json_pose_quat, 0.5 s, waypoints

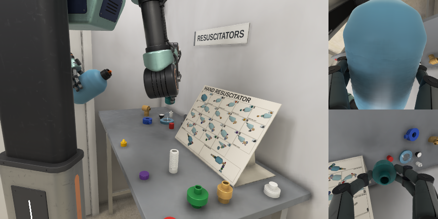R 421 -271 196, 32 0 -95, 83 49 28, 41, tips 0 -28 145, 12 30 146, -12 29 146. L 358 144 233, -2 -57 -82, 100 6 -7, 117, tips 0 67 146, 12 -67 147, -12 -67 147. Base. Camera -557 -424 396, 95 18 -25, 19 -98 4
{"right": {"position": [0.421, -0.271, 0.196], "rotation": [0.138, 0.500, 0.851, 0.083], "gripper": 0.041, "thumb": [0.000, -0.028, 0.145], "index": [0.012, 0.030, 0.146], "middle": [-0.012, 0.029, 0.146]}, "left": {"position": [0.358, 0.144, 0.233], "rotation": [0.193, 0.646, 0.702, -0.228], "gripper": 0.117, "thumb": [0.000, 0.067, 0.146], "index": [0.012, -0.067, 0.147], "middle": [-0.012, -0.067, 0.147]}, "base": [0.000, 0.000, 0.000]}

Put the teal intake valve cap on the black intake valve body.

{"right": {"position": [0.418, -0.271, 0.197], "rotation": [0.139, 0.500, 0.851, 0.083], "gripper": 0.025, "thumb": [0.000, -0.004, 0.137], "index": [0.012, 0.009, 0.140], "middle": [-0.012, 0.007, 0.140]}, "left": {"position": [0.355, 0.144, 0.234], "rotation": [0.194, 0.646, 0.702, -0.228], "gripper": 0.102, "thumb": [0.000, 0.018, 0.146], "index": [0.012, -0.025, 0.149], "middle": [-0.012, -0.026, 0.149]}, "base": [-0.119, -0.025, -0.201]}
